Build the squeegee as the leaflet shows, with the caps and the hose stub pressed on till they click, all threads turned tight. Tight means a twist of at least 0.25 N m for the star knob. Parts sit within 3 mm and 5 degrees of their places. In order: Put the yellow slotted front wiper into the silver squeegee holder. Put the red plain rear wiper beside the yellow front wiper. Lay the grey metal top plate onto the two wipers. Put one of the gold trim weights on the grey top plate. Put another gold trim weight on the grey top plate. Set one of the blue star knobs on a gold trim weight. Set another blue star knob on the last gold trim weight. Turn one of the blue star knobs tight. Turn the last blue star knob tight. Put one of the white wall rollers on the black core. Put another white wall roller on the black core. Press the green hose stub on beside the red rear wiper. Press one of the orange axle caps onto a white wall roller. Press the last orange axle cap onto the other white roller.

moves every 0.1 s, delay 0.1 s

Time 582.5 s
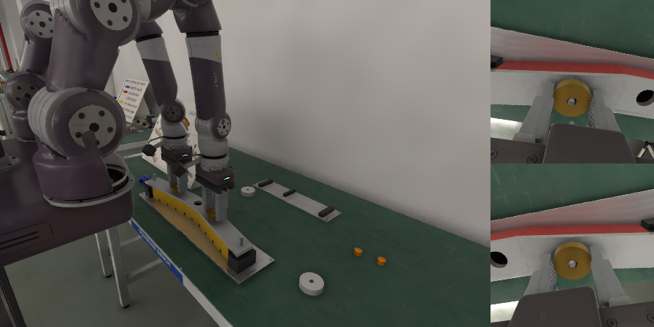C521 R481595402500600500566500425042e469470390 L450595439500600499566500425042e425473434

R499504500 L500505500
R499501499500500500516 L500501500501500499516
hold
L499500499500500500500
R500499500
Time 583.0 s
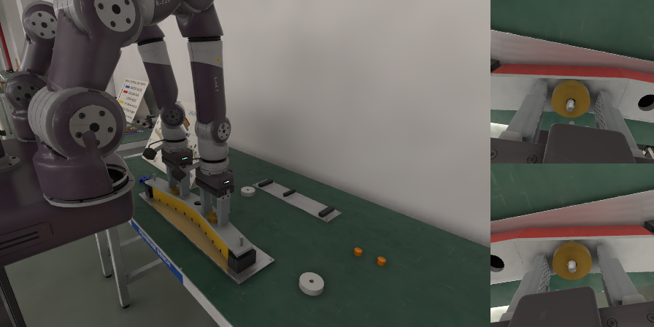C521 R481597402500600500566500425058e470471391 L450597439501600500566500425058e426474434

R499498500 L498498500
R498492500 L498494500
R497485502500499500500 L497488501
R491476509500496500500 L493480504500499500500
R482472518500493500500 L486474510500497500500
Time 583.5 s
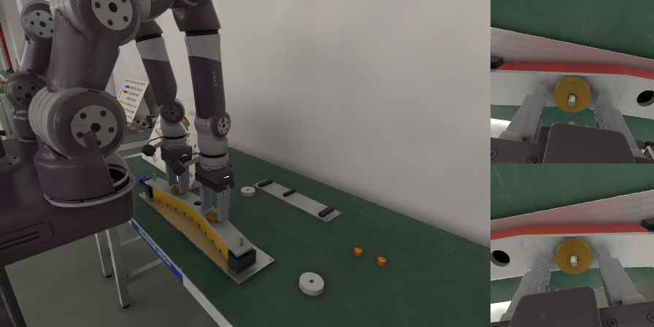C521 R479591404500600500568500427058e466467389 L449592440501600500567499425058e423470434

R471477530500488500500 L474478520500493500500
R461486541500483500500 L464486528500491500500
R456494548500481500500 L457495534500489501500
R455498549500481501500 L454501536500488501500
R454500548500480501500 L453504537500488501500
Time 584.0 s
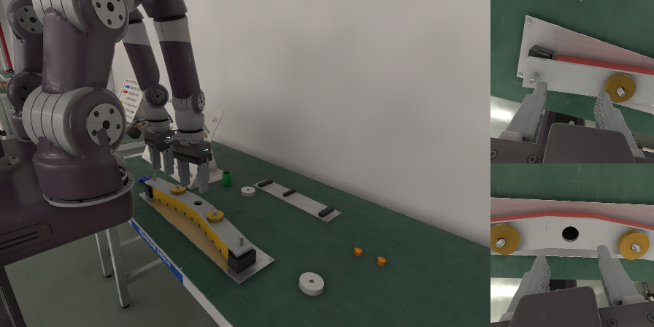C521 R461584425501600499586499448058e450464396 L431586454501600499578499437058e410463443

R454501548501480501500 L453505537501488501500
R454501548501480502500 L452505536501487501500
R454501548501480502500 L452505536501487501500
R454500549501480501500 L452505537501487501500
R454500548501480501500 L453505537501488501500
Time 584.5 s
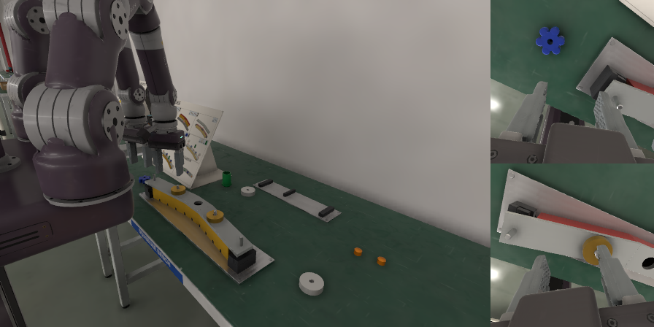C521 R438585450501600499598499482058e436472409 L407589474501600499590498456058e396464458

R454501548501480501500 L453504536501488501500
R454502548501480501500 L452504537501488501500
R455504548502480501500 L452505537501488502500
R457508546503481501500 L454506535501488502500
R465517538503484501500 L460509530501489502500
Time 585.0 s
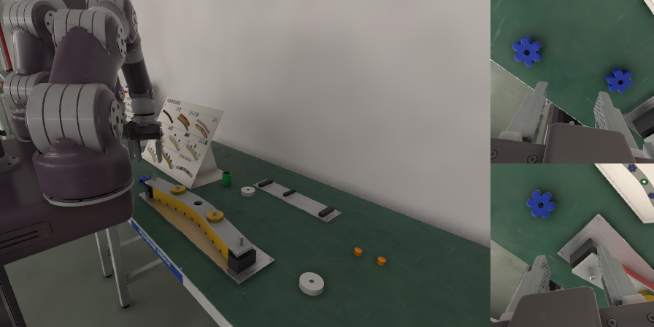C521 R415587475501600500599499516058e424487421 L383592493502600499597498476058e379468470

R474525527501489501500 L468512524501491501500
R486524514500494501500 L480512515501495501500
R494519505500497500500 L490511507501498501500
R499510500 L497506501501499501500
hold
